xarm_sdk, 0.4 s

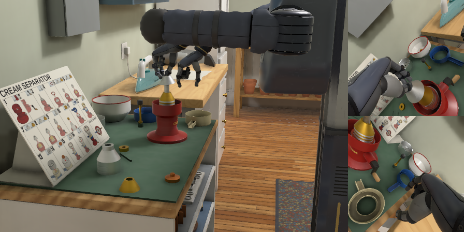R 426 -412 159, 0 -1 -100, 92 39 -1, 36, tips 15 12 124, 15 82 125, 7 44 75, -10 40 65, -22 39 59. L 475 -167 237, 13 -5 -99, -92 36 -14, 1, tips 15 -39 124, 24 -55 125, 6 -54 125, -10 -43 56, -22 -42 51. Base. Camera 156 1319 517, 18 -95 -27, -98 -19 0
right.set_servo_cartesian([425.5, -411.5, 159.0, -179.6, 0.3, 113.2])
right.set_gripper_position(317)
right.move_thumb(14.8, 11.8, 124.4)
right.move_index(15.1, 81.6, 125.2)
right.move_middle(6.6, 43.5, 74.6)
right.move_ring(-9.5, 40.0, 65.5)
right.move_little(-21.6, 38.8, 59.0)
left.set_servo_cartesian([475.1, -167.4, 237.5, -172.1, -0.1, -111.6])
left.set_gripper_position(5)
left.move_thumb(15.3, -38.9, 124.5)
left.move_index(23.7, -55.0, 125.0)
left.move_middle(5.7, -54.0, 125.2)
left.move_ring(-10.0, -43.0, 55.9)
left.move_little(-22.0, -41.9, 50.6)
base.move(0.0, 0.0, 0.0)

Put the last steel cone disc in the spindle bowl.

right.set_servo_cartesian([425.6, -411.4, 159.0, -179.6, 0.3, 113.2])
right.set_gripper_position(314)
right.move_thumb(14.7, 11.6, 124.4)
right.move_middle(6.6, 43.5, 73.7)
right.move_ring(-9.5, 40.0, 65.6)
right.move_little(-21.3, 39.0, 58.6)
left.set_servo_cartesian([474.8, -167.5, 238.7, -172.2, -0.1, -111.6])
left.set_gripper_position(86)
left.move_thumb(15.2, -33.4, 124.8)
left.move_index(23.6, -60.1, 125.1)
left.move_middle(5.7, -58.5, 125.5)
left.move_ring(-10.3, -42.4, 56.2)
left.move_little(-21.6, -42.0, 50.5)
